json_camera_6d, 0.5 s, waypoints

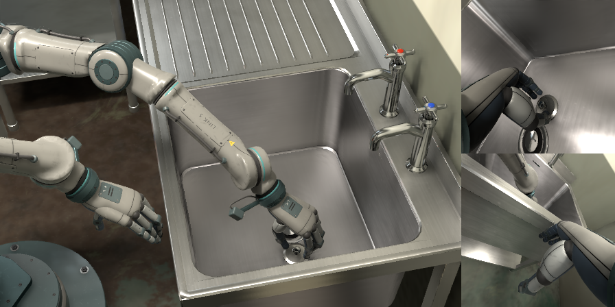R -192 138 1307, 4 68 73, 100 4 -8, 93, tips 15 -10 122, 21 103 119, 4 105 123, -13 105 119, -28 101 98. L 143 203 1469, 10 70 71, -88 -27 39, 36, tips 15 -20 122, 21 -71 123, 4 -71 123, -12 -73 120, -28 -75 107. Camera 1252, -3 -68 -73
{"right": {"position": [-0.192, 0.138, 1.307], "rotation": [0.082, -0.735, 0.673, 0.996, 0.036, -0.081], "gripper": 0.093, "thumb": [0.015, -0.010, 0.122], "index": [0.021, 0.103, 0.119], "middle": [0.004, 0.105, 0.123], "ring": [-0.013, 0.105, 0.119], "little": [-0.028, 0.101, 0.098]}, "left": {"position": [0.143, 0.203, 1.469], "rotation": [-0.470, 0.658, -0.588, -0.877, -0.275, 0.394], "gripper": 0.036, "thumb": [0.015, -0.020, 0.122], "index": [0.021, -0.071, 0.123], "middle": [0.004, -0.071, 0.123], "ring": [-0.012, -0.073, 0.120], "little": [-0.028, -0.075, 0.107]}}

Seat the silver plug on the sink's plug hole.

{"right": {"position": [-0.192, 0.138, 1.307], "rotation": [0.082, -0.735, 0.673, 0.996, 0.036, -0.081], "gripper": 0.093, "thumb": [0.015, -0.010, 0.122], "index": [0.021, 0.103, 0.119], "middle": [0.004, 0.105, 0.123], "ring": [-0.013, 0.105, 0.119], "little": [-0.028, 0.101, 0.098]}, "left": {"position": [0.143, 0.208, 1.474], "rotation": [-0.470, 0.658, -0.588, -0.877, -0.273, 0.395], "gripper": 0.034, "thumb": [0.015, -0.023, 0.122], "index": [0.021, -0.072, 0.123], "middle": [0.004, -0.072, 0.122], "ring": [-0.012, -0.073, 0.120], "little": [-0.027, -0.072, 0.108]}}
